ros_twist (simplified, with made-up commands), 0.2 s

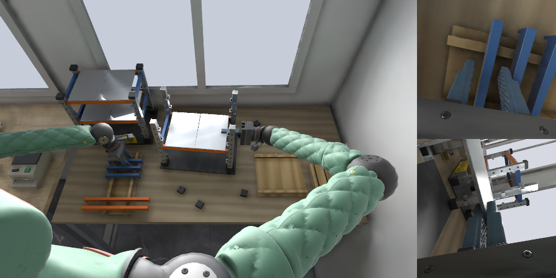R 776 -243 165, 1 100 0, 0 0 100, 4. L 669 188 42, 2 -25 -97, -100 -10 0, 32. Base. Camera 51 -285 1107, 58 9 -81, 11 -99 -3

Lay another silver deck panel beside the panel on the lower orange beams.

right_twist: {linear: {x: 0.004, y: 0.003, z: 0.000}, angular: {x: 0.00, y: 0.00, z: 0.00}}
right_gripper: {position: 0.019}
left_twist: {linear: {x: 0.000, y: 0.000, z: 0.000}, angular: {x: 0.00, y: 0.00, z: 0.00}}
left_gripper: {position: 0.000}
cmd_vel: {linear: {x: 0.000, y: 0.000}, angular: {z: 0.00}}
